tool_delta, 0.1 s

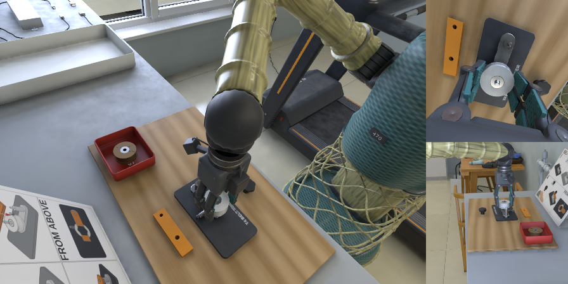R 55 479 277, 0 100 0, 77 0 64, 53. Camera 1397, 7 73 68, 100 -10 0

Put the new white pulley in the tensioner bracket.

R500500505500500500490
